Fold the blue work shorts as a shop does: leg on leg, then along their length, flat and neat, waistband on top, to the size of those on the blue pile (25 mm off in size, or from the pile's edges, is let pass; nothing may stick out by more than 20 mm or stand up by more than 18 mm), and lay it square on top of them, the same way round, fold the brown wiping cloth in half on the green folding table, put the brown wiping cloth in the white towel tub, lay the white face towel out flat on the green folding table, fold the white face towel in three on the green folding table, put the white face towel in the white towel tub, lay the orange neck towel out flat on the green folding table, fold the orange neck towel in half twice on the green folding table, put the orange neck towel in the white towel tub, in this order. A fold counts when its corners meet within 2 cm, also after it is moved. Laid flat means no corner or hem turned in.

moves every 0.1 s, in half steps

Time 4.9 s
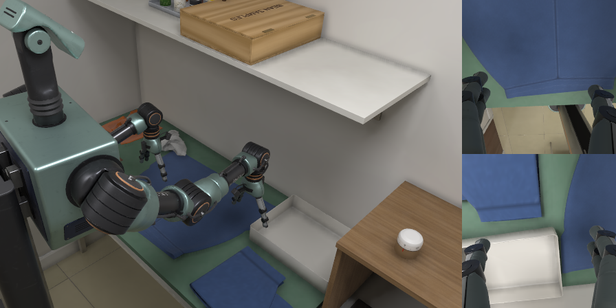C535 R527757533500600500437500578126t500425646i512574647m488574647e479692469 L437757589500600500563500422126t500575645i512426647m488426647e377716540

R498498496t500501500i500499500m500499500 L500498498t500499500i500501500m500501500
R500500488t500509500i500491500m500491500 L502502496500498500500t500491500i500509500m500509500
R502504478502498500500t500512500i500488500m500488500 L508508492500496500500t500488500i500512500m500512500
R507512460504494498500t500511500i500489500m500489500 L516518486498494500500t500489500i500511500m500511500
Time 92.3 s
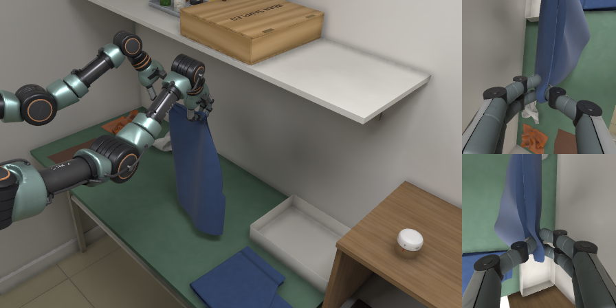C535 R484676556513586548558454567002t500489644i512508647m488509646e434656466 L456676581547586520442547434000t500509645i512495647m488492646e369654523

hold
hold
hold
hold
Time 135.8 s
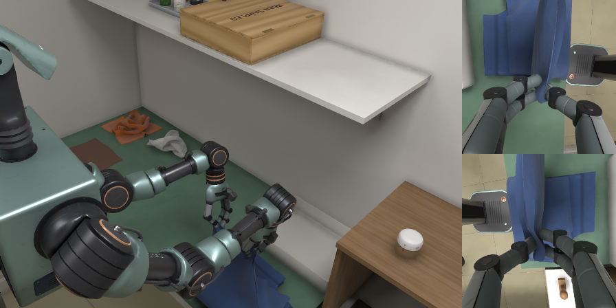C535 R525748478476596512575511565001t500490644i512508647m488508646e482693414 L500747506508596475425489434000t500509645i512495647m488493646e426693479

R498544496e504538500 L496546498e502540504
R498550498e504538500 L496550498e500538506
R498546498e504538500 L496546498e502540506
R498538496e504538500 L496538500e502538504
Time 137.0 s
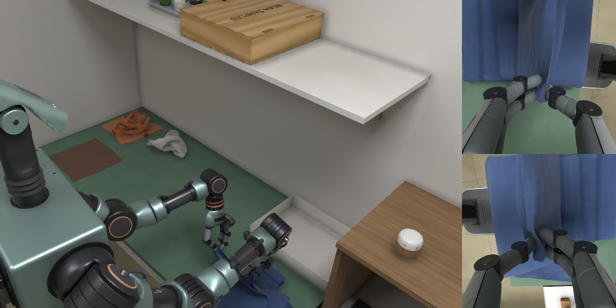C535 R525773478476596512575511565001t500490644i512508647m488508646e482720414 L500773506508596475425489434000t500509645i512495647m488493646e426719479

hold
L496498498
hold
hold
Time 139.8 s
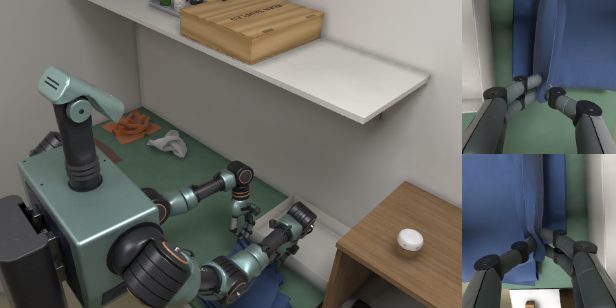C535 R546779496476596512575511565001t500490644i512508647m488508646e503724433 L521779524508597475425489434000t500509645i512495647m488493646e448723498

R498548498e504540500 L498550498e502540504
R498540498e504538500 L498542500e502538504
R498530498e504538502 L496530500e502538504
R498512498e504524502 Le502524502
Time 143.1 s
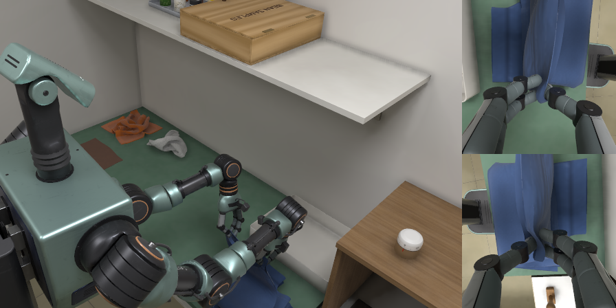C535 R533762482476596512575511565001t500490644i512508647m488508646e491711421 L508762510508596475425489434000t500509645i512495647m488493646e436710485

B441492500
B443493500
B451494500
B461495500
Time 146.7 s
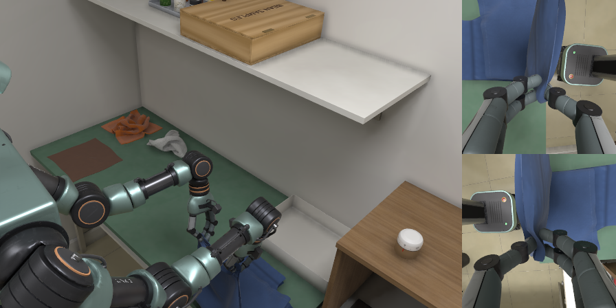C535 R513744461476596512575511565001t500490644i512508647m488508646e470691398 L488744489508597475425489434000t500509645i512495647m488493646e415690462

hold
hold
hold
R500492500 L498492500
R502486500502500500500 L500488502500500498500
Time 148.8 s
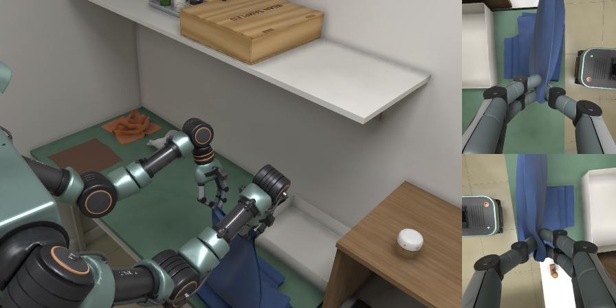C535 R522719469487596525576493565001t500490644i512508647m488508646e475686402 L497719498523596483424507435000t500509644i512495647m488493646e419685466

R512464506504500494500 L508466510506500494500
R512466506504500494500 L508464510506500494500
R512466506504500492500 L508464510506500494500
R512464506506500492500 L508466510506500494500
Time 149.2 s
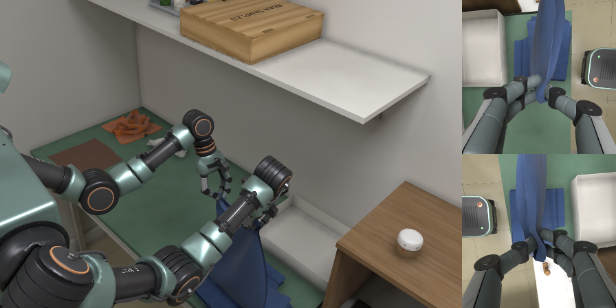C535 R525711472492595529575487564001t500490644i512508647m488508646e476683403 L500711501528595487425513435000t500509644i512495647m488493646e421683467

R514464506504500494500 L510466510506500494500
R514466504504500494500 L510468510506500496500
R508478502 L504480506504500498500
hold
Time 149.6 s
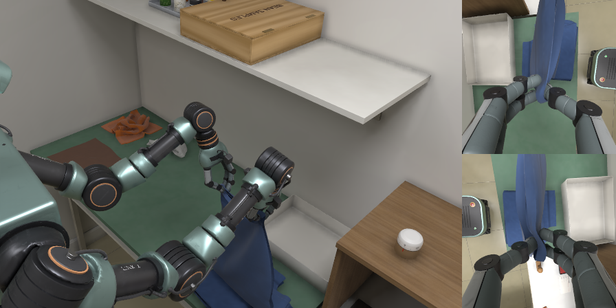C535 R528705474495595532575482564001t500490644i512508647m488508646e477681404 L503706503531595491425518436000t500509644i512495647m488493646e422680468

R500496496500500498500
hold
hold
hold
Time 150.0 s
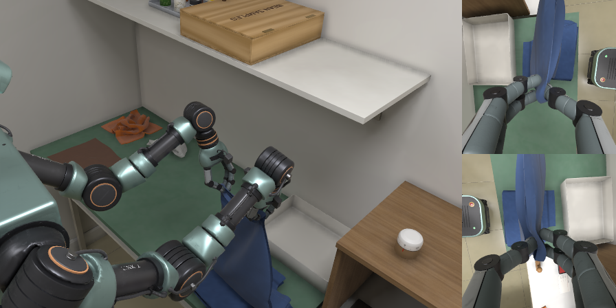C535 R528705474496595532575482564001t500490644i512508647m488508646e477681404 L503705503531595491425518436000t500509644i512495647m488493646e422680468

R506484500500500496500 L502484506502500498500
R512472504502500494500 L510472510506500496500
R516466506504500494500 L512466510506500494500
R516464506504500492500 L512466510506500494500
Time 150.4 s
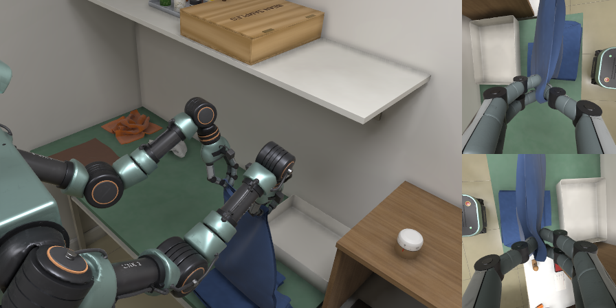C535 R530701475498594534574479564001t500490644i512508647m488508646e478679405 L505701504533594493426522437000t500509644i512495647m488493646e424678469

R516464506504502492500 L512466512508498494500
R516466506504502492500 L512466512508498496500
R516466506504500492500t500526484 L512466510506500496500
R516468506504500492500 L512468512506500494500
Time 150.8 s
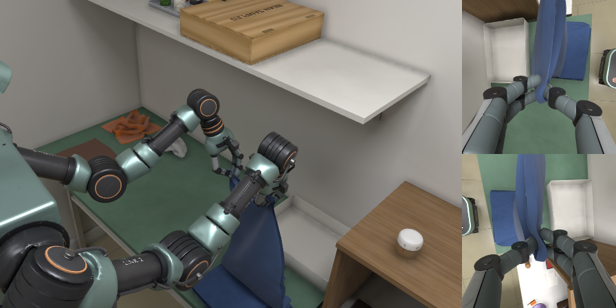C535 R534694478504593537573473563001t500491644i512508647m488508646e480676407 L509694507537593498427527437000t500509644i512495647m488493646e426674470

R518468508504500492500 L512470512506500494500
R518468508504500492500 L514470512506500494500
R518470508504502492500 L514472514508500496500
R518470510504502492500 L514470514508500494500
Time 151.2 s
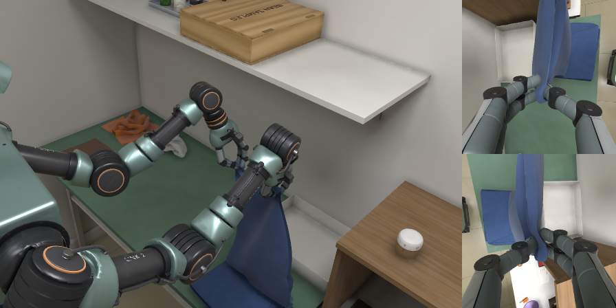C535 R538688481508591540572467561001t500491643i512508647m488508646e482672408 L513688510540592502428533439000t500509644i512495647m488493646e428670471

R518470510504500492500 L514470514508498492500
R518466510506500490500 L514470516508498492500
R520468512506502488500 L516468518510500494500
R520468514506502488500 L516468518510500492500
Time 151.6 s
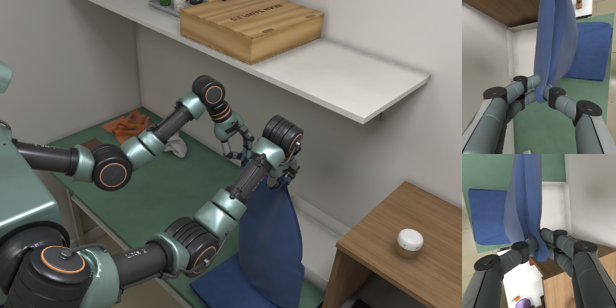C535 R542682484514589543570460559001t500491643i512508648m488509646e484668409 L517682513545589507430540440000t500509644i512495647m488493646e429667473

R520474514506500490500 L516474518510498492500
R522478514506500490500 L516480520510498492500
R524484516506502490500 L518486522510500492500
R522492516506502490500 L518494522508500494500
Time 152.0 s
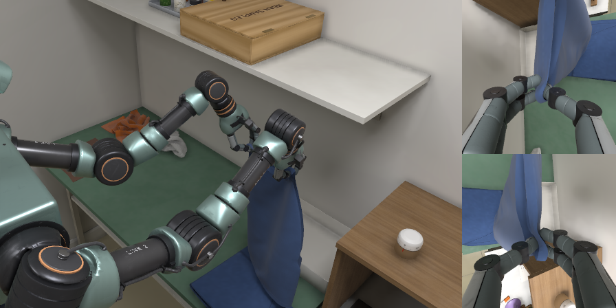C535 R547678488520586547567453557000t500491643i512508647m488509647e485665410 L522678517550586513433547443000t500509644i512495647m488493646e430664474

R524496516506500492500 L520496522506498494500
R526496516504500492500 L520496524506498494500
R524498516504500494500 L520498522506500494500
R522498514504500494500 L516498520506500494500
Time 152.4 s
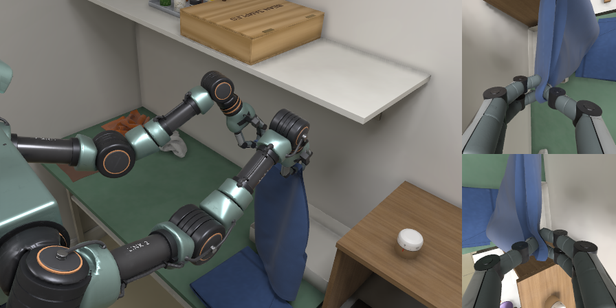C535 R552678493524583550565448555000t500491643i512508647m488509647e487661411 L528678522553583516435552444000t500509644i512495647m488493646e431659476

R516498510 L512498516
R510496504502500496500 L506498510
L500498506502500498500
R500496496
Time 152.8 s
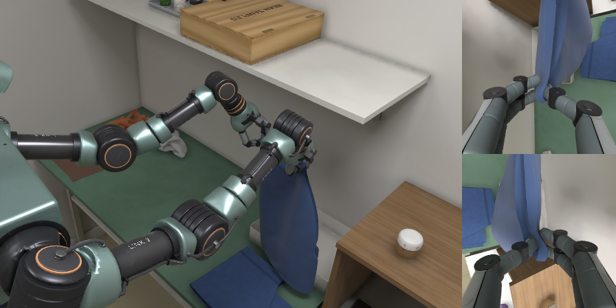C535 R555679496526582551564446555000t500491643i512508648m488509647e488658411 L531679524554582518436554445000t500509644i512495647m488493646e432656477

hold
hold
hold
hold
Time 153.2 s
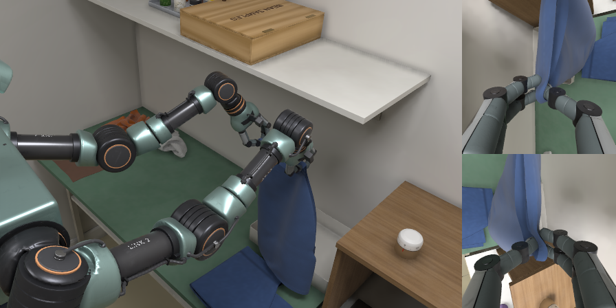C535 R555679496526582551564446555000t500491643i512508648m488509647e488658411 L531679524555582518436554445000t500509644i512495647m488493646e432657477

hold
hold
hold
hold
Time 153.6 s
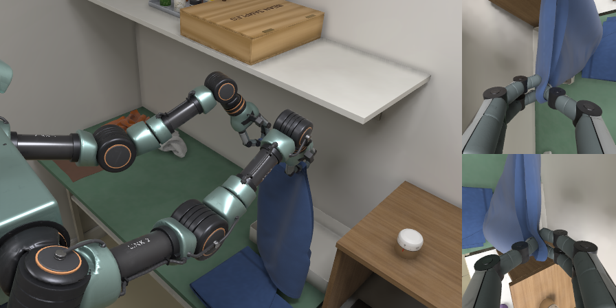C535 R555679496526582551564446555000t500491643i512508648m488509647e488658411 L531679524555582518436554445000t500509644i512495647m488493646e432657477

hold
hold
hold
hold
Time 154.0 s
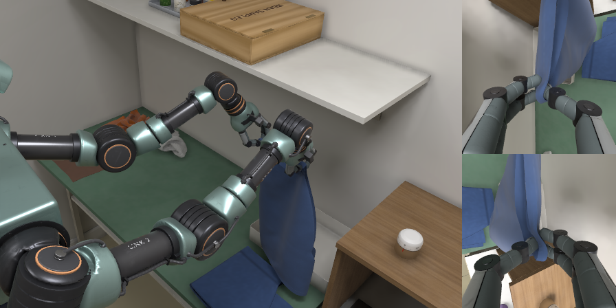C535 R555679496526582551564446555000t500491643i512508647m488509647e488658411 L531679524555582518436554445000t500509644i512495647m488493646e432657477

hold
hold
hold
hold
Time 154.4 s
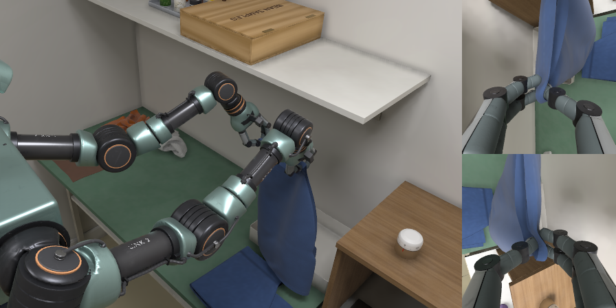C535 R555679496526582551564446555000t500491643i512508647m488509647e488658411 L531679524555582518436554445000t500509644i512495647m488493646e432657477

hold
hold
hold
hold
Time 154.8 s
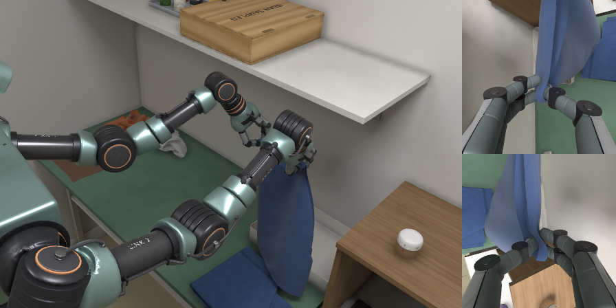C535 R555679496526582551564446555000t500491643i512508648m488509647e488658411 L531679524555582518436554445000t500509644i512495647m488493646e432657477

hold
hold
hold
hold
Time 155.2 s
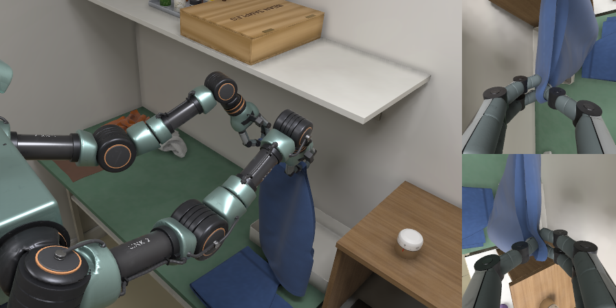C535 R555679496526582551564446555000t500491643i512508647m488509647e488658411 L531679524555582518436554445000t500509644i512495647m488493646e432657477

hold
hold
hold
hold
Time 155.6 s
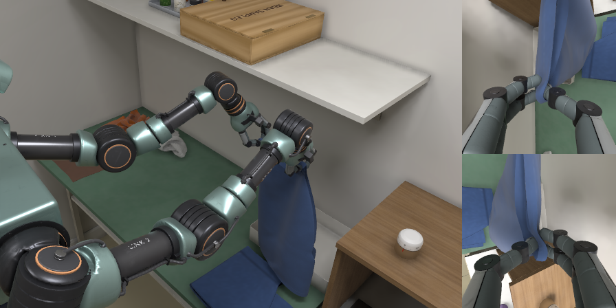C535 R555679496526582551564446555000t500491643i512508647m488509647e488658411 L531679524555582518436554445000t500509644i512495647m488493646e432657477

hold
hold
hold
hold
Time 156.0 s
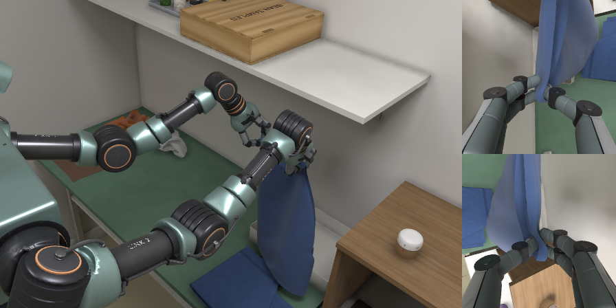C535 R555679496526582551564446555000t500491643i512508647m488509647e488658411 L531679524555582518436554445000t500509644i512495647m488493646e432657477

R498500494 L492500500
R498504494 L492506498500500502500
R496510492498500500500 L490512496
R494514490498500502500 L490514496498500502500
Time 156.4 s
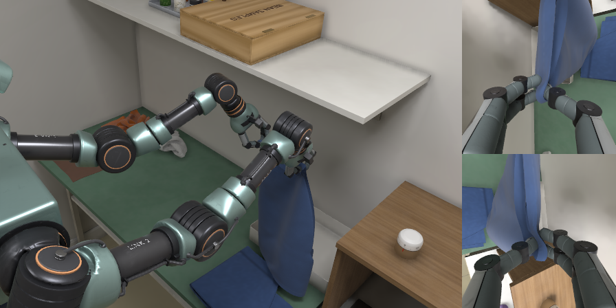C535 R555680495526582551564446555000t500491643i512508647m488509647e487659411 L530680524554582517436554445000t500509644i512495647m488493646e431658477

R492516488498502502500 L488516494
R490516488496502502500 L484518494498500504500
R488516488496500504500 L482518492498500506500
R486514488496500504500 L482514494498500506500
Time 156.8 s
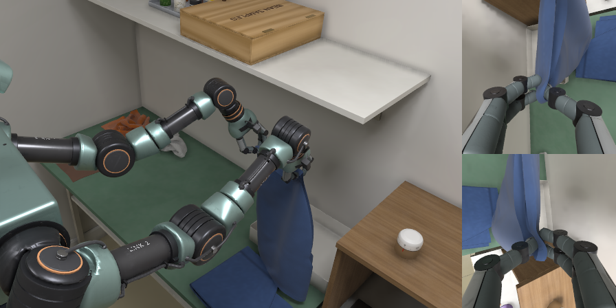C535 R553684494523584549565449556000t500491643i512508647m488509647e487662410 L528684523552584516435551444000t500509644i512495647m488493646e431660476

R484514486494500504500 L480514492496500504500
R480512486494500506500 L476514492496500506500
R478510486494500506500 L472512491496500506500
R478510486494500504500 L472510491496500506500
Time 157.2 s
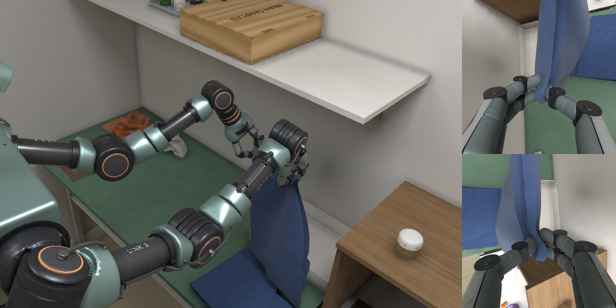C535 R549688492520587546568454558000t500491643i512508647m488509647e485664410 L525688521549586513433546442000t500509644i512495647m488493646e430663476

R478510486494500504500 L474512492496500506500
R478510486494500506500 L474510492496500506500
R480512486496500506500 L474512492494500506500
R482512486496500506500 L476512492494500506500
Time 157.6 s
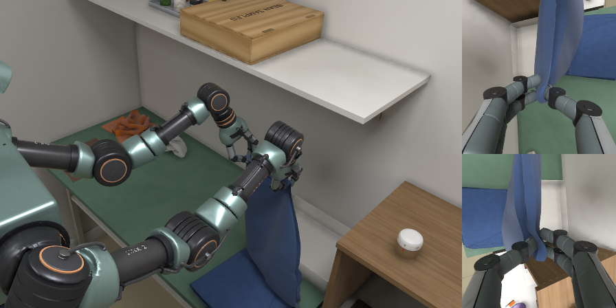C535 R545691490516589543569459559000t500491643i512508647m488509646e484666410 L520691519545589509431541441000t500509644i512495647m488493646e428666475

R480512486496500506500 L476512492496500506500
R480510486496500504500 L476514492496500504500
R480512486496500504500 L476514492496500504500
R480512486496500506500 L476512492496500506500
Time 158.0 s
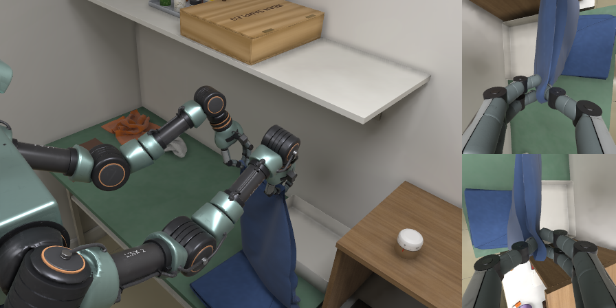C535 R541694488512590541571463560000t500491643i512508647m488508646e482669410 L516694517543590506430537439000t500509644i512495647m488493646e427670474

R482510486496500506500 L476512492496500506500
R482512486496500506500 L478512492494500504500
R480514486496498506500 L476512490494500506500
R480512486496498504500 L476512490496500506500
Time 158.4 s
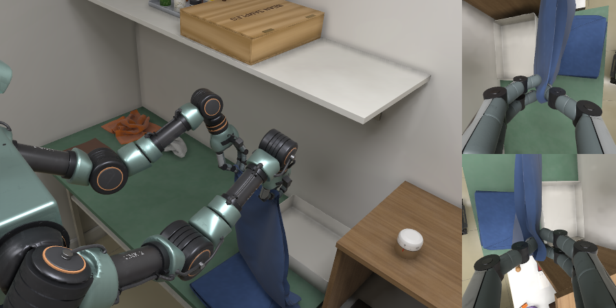C535 R537697486508592539572468562000t500491643i512508647m488508646e480672409 L512697515539592502428532438000t500509644i512495647m488493646e426672474

R482510484494500504500 L478514490496500504500
R482512484494500506500 L478512490496500504500
R482512484496500506500 L478512490496500506500
R484512484498500504500 L480514488496500504500
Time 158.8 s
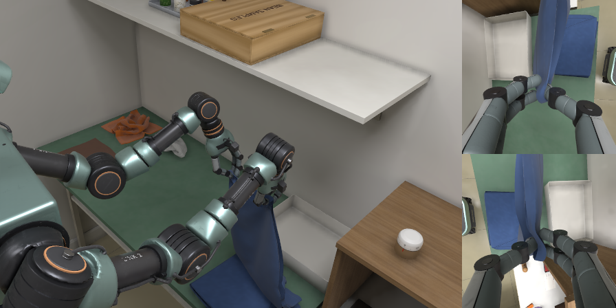C535 R534700484504593536573473563000t500491643i512508647m488508646e479674409 L509700513536593499427528437000t500509644i512495647m488493646e424675473

R484512482496500504500 L480512488496500504500
R482512482496500504500 L478514488496502504500
R484512484496500504500 L480512488498502504500
R484512484496500504500 L478514488498500504500
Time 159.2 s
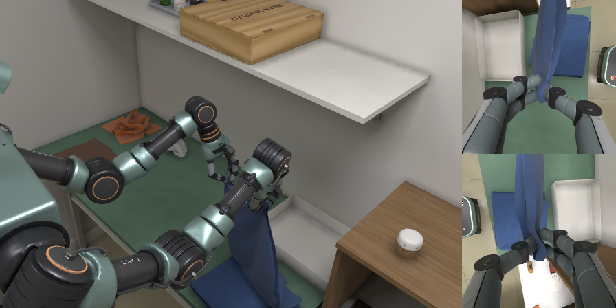C535 R530703481501594534574477563000t500491643i512508647m488508646e477677408 L505703510534594496426524437000t500509644i512495647m488493646e423678471

R484512484496500504500 L478514488496500504500
R482512482496500504500 L480514488496500504500
R482512482496500504500 L480514488496500504500
R484512484498500504500 L480512486496500504500
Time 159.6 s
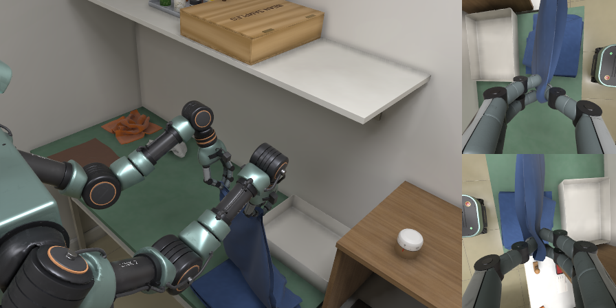C535 R526706478498595531575480564000t500491643i512508647m488508646e475680407 L502707507531595493426520436000t500509644i512495647m488493646e421681470

R484514484498500504500 L480512488496500504500
R484512482496500504500 L480514488496500504500
R484510484496500504500 L480512488498500504500
R486510486496500504500 L482510490498500504500
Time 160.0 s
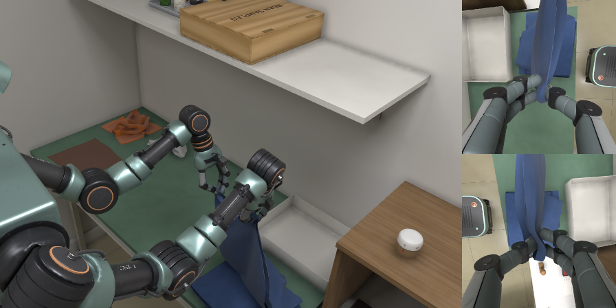C535 R523710475495595530575484564000t500491643i512508647m488508646e473683405 L498710504529595490425516435000t500509644i512495647m488493646e420684468

R490508488 L486508492
R494504490 L490504496498500502500
hold
hold
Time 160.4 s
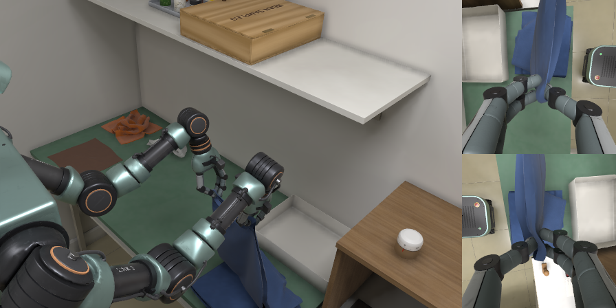C535 R522711474494596529575485564000t500491643i512508647m488508646e472684405 L497711503528595489425514435000t500509644i512495647m488493646e419685467

R498498496 L496498500
hold
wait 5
B494500500
B482500500
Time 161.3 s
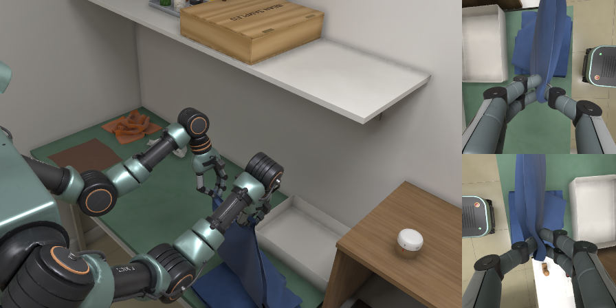C535 R522712474494596529575486564000t500491643i512508647m488508646e471684404 L497711503527596489425514435000t500509644i512495647m488493646e418685467

B472499500
R488488486500500500500 B472499500
B482499500
R500498496
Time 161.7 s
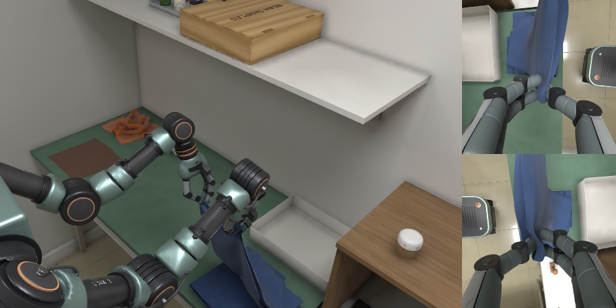C535 R511710465494595529575485564000t500491643i512508647m488508646e463684397 L487710494528595489425515435000t500509644i512495647m488493646e410685460

hold
hold
hold
hold
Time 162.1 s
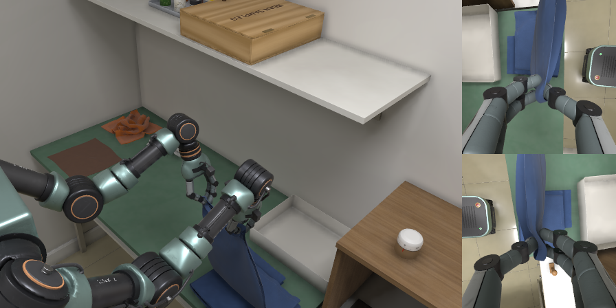C535 R515713468493596528576487564000t500491643i512508647m488508646e465684398 L490713497527596488425513435000t500509644i512495647m488493646e411684461

hold
hold
hold
hold
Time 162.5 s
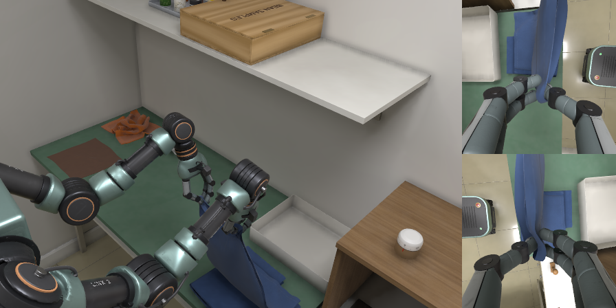C535 R512711466494595529575486564000t500491643i512508647m488508646e464684397 L488711495528595489425514435000t500509644i512495647m488493646e411685460

R504502504 L504502504
hold
hold
hold
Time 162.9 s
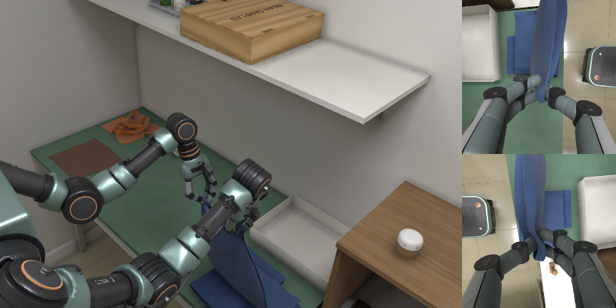C535 R514711467493596529575486564000t500491643i512508647m488508646e464684397 L489711496527596489425514435000t500509644i512495647m488493646e411685460

hold
hold
hold
hold
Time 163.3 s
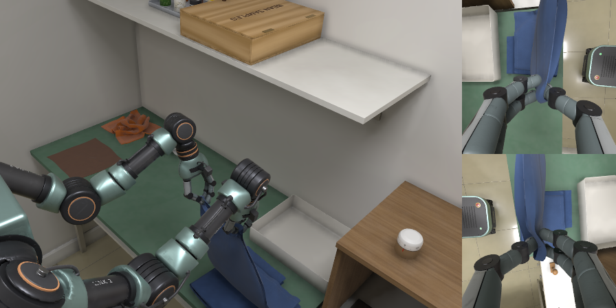C535 R513711467493596529575486564000t500491643i512508647m488508646e464684397 L488711495527596489425514435000t500509644i512495647m488493646e411685460

hold
hold
hold
hold
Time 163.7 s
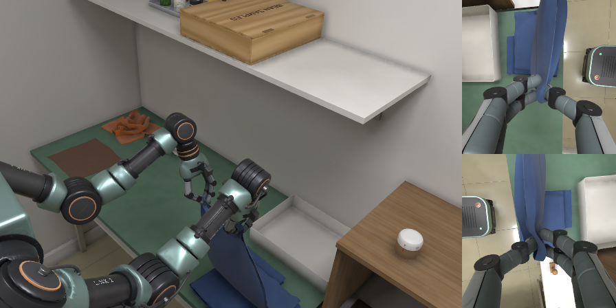C535 R513711467493596529575486564000t500491643i512508647m488508646e464684397 L489711495527596489425514435000t500509644i512495647m488493646e411685460

hold
hold
hold
R496502496 L496502498
R494508494500500502500 L492508496498500502500
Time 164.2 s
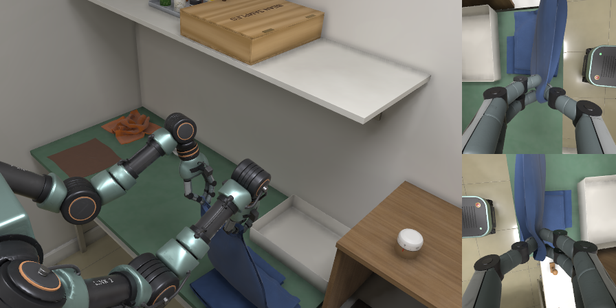C535 R513712467493596529575486564000t500491643i512508647m488508646e464684397 L489711495527596489425514435000t500509644i512495647m488493646e411685460

R490514490498500504500 L488514492496500502500
R490518488496500504500 L486520492496500504500
R488524488496500506500 L486526492496500506500
R488528488496498506500 L484530492496500506500
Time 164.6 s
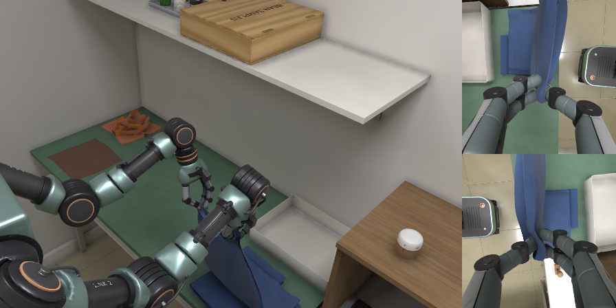C535 R511716465490596527576490564000t500491643i512508647m488508646e463686396 L487716494525596486425510435000t500509644i512495647m488493646e409686459

R488532488496498506500 L484532490494500506500
R488530488496500506500 L484530490494500506500
R488530488494500506500 L484532492494502506500
R488530488494500506500 L486532492496502504500
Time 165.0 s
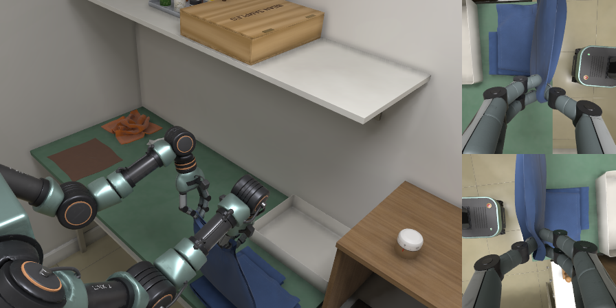C535 R509722463486596524576495565000t500491643i512508647m488508646e462688395 L484722492521596482424504435000t500509644i512495647m488493646e408688459

R490532488496500506500 L486532492496500504500
R490532488496500504500 L486530492496500506500
R490532488494500504500 L486532492496500506500
R490530488494500504500 L486534492498500506500
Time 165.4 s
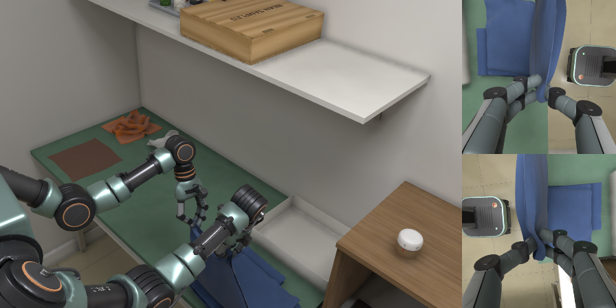C535 R507730461482596520576500565000t500491644i512508647m488508646e462689394 L482730490517596479424499435000t500509644i512495647m488493646e406690459

R490530488494500504500 L486532492498500506500
R490532488494500504500 L486532492498500506500
R492532488494500502500 L488532494498500506500
R492532488496500502500 L488534492498500506500
